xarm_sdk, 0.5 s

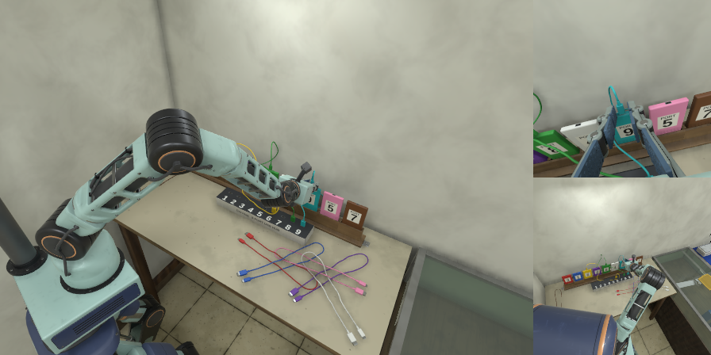R 694 -182 181, 86 19 -48, 22 -98 1, 23. Base. Camera -19 -635 865, 57 53 -62, 70 -72 3
arm.set_servo_cartesian([694.4, -182.3, 181.3, 178.2, -61.6, 14.2])
arm.set_gripper_position(142)
base.move(0.0, 0.0, 0.0)

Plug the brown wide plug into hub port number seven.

arm.set_servo_cartesian([693.9, -183.6, 181.9, 178.2, -61.6, 14.3])
base.move(0.1, -0.1, 0.0)
